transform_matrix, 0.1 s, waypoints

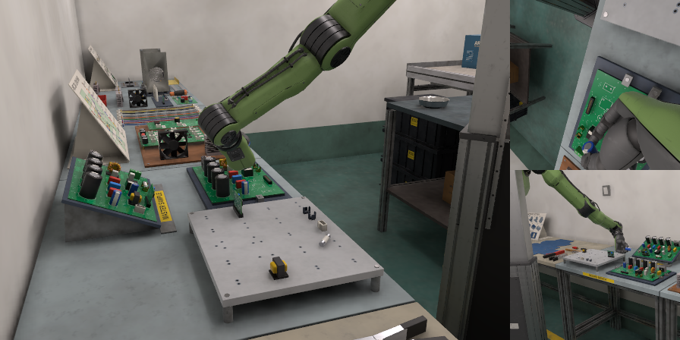R 170 -594 97, -83 -55 -2, -15 26 -95, 5, tips 18 33 124, 18 60 126, 6 45 62, -10 43 56. Base. Camera 1077 53 414, -78 -53 -33, -56 83 -2
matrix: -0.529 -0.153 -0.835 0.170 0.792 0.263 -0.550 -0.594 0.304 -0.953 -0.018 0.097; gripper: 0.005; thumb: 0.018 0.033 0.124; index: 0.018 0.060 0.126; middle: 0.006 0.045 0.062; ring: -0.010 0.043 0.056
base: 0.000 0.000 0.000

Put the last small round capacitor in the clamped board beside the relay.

matrix: -0.589 -0.267 -0.763 0.163 0.662 0.382 -0.645 -0.596 0.463 -0.885 -0.049 0.092; gripper: 0.000; thumb: 0.019 0.053 0.117; index: 0.019 0.040 0.118; ring: -0.010 0.042 0.056
